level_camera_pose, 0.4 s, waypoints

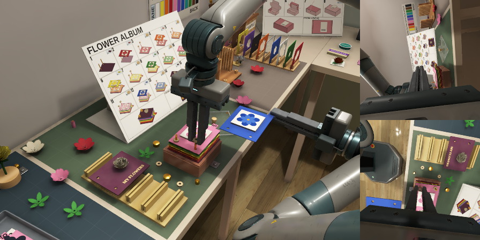R 54 519 633, 0 100 0, -84 0 54, 15. L 260 482 687, -78 0 62, 0 100 0, 1. Base. Camera 631, 1 59 81, 100 -2 0
R514630408500600500416500554015 L565621422422500562500600500001 B500500500

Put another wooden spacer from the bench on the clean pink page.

R514632408500600500416500554012 L565621422422500562500600500003
